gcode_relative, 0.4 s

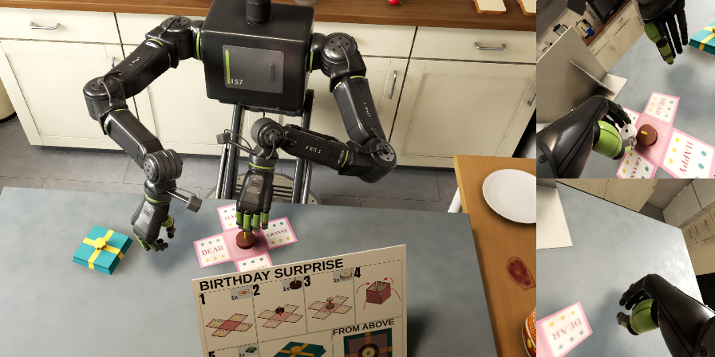R 587 -117 927, -29 15 -95, 80 -50 -32, 11, tips 15 34 124, 21 60 125, 4 60 125, -12 61 122, -27 63 109. L 503 63 935, 0 0 -100, -99 12 0, 23, tips 15 -28 124, 21 -66 126, 4 -67 126, -12 -61 122, -28 -63 110. Base. Camera 1290 237 2030, -64 -10 -76, -17 99 1

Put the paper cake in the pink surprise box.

T1 G91 G1 X6.7 Y-15.0 Z2.1 A-0.6 B1.7 C-6.3 S11.2
T2 G91 G1 X5.8 Y-8.1 Z-6.4 A0.0 B0.0 C0.0 S8.4
